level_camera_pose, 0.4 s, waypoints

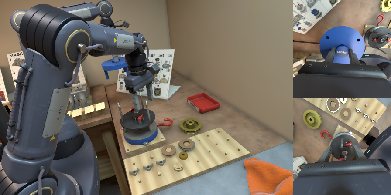R -63 332 623, 0 100 0, -64 0 -76, 70. L -190 212 893, 0 100 0, 28 0 -96, 43. Base. Camera 525, -7 45 89, 99 16 0
R484583406500600500436500424070 L453553473500600500528500404043 B500500500

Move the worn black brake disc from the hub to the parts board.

R474588412500600500422500437070 L453552473500600500528500404034
